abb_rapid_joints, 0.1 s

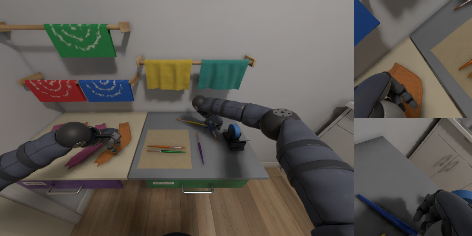R joints 89 16 -105 60 -112 100 -52, 652 -213 817, -1 0 -100, 9 -100 0, 12, tips 17 28 106, 17 66 107, 6 44 74, -10 40 67, -21 39 60. L joints 45 68 -43 132 50 -81 55, 467 271 878, 0 0 -100, -100 0 0, 7, tips 15 -31 124, 15 -63 126, 6 -43 74, -10 -40 66, -21 -39 59. Torso joints 593. Base. Head 0 39. Camera 136 0 1316, 78 0 -63, 0 -100 0
T_ROB_R: MoveAbsJ [89.0,16.3,-105.1,59.5,-111.8,99.6,-51.9], vmax, fine, tool0;
T_ROB_R: g_MoveTo 12.4;
T_ROB_R: Set_thumb [16.9,27.5,105.9];
T_ROB_R: Set_index [17.4,66.2,107.5];
T_ROB_R: Set_middle [6.0,43.7,74.3];
T_ROB_R: Set_ring [-9.9,40.1,66.6];
T_ROB_R: Set_little [-21.4,39.1,60.0];
T_ROB_L: MoveAbsJ [44.8,68.0,-43.4,131.6,50.3,-81.3,54.7], vmax, fine, tool0;
T_ROB_L: g_MoveTo 6.8;
T_ROB_L: Set_thumb [15.0,-31.2,124.3];
T_ROB_L: Set_index [15.2,-62.5,125.8];
T_ROB_L: Set_middle [5.8,-43.4,74.4];
T_ROB_L: Set_ring [-9.7,-40.0,65.8];
T_ROB_L: Set_little [-21.4,-38.9,59.4];
Set_torso [593.5];
Set_base [0.0,0.0,0.0];
Set_head [0.0,39.0];

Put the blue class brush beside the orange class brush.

T_ROB_R: MoveAbsJ [88.5,16.3,-105.3,59.6,-112.0,99.1,-51.5], vmax, fine, tool0;
T_ROB_R: g_MoveTo 12.5;
T_ROB_R: Set_thumb [17.0,27.4,105.9];
T_ROB_R: Set_index [16.8,66.2,107.4];
T_ROB_R: Set_middle [6.0,43.7,74.4];
T_ROB_R: Set_ring [-9.9,40.1,66.7];
T_ROB_R: Set_little [-21.2,39.1,60.1];
T_ROB_L: g_MoveTo 6.7;
T_ROB_L: Set_thumb [15.0,-30.5,124.2];
T_ROB_L: Set_index [15.0,-62.6,125.8];
T_ROB_L: Set_middle [5.7,-43.2,74.3];
T_ROB_L: Set_ring [-9.8,-40.2,65.4];
T_ROB_L: Set_little [-21.0,-39.2,59.5];
Set_base [-0.1,0.0,0.0];
